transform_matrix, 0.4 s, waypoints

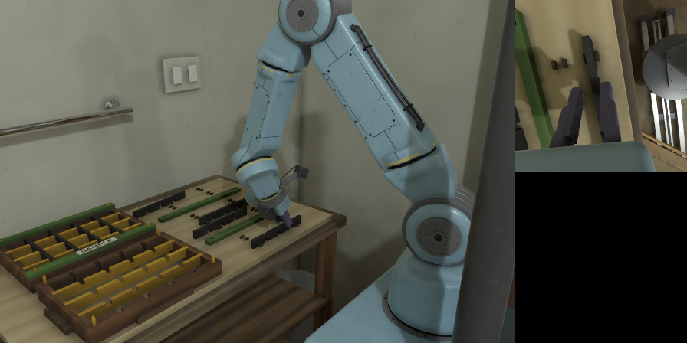R 424 -37 45, 0 -54 -84, -100 -1 0, 21. Base. Camera -173 700 500, 64 -69 -33, -73 -68 -1
matrix: 0.008 -1.000 0.005 0.424 -0.840 -0.009 -0.542 -0.037 0.542 0.000 -0.840 0.045; gripper: 0.021
base: 0.000 0.000 0.000

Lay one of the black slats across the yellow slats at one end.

matrix: 0.007 -1.000 0.006 0.426 -0.840 -0.009 -0.542 -0.036 0.542 -0.001 -0.840 0.033
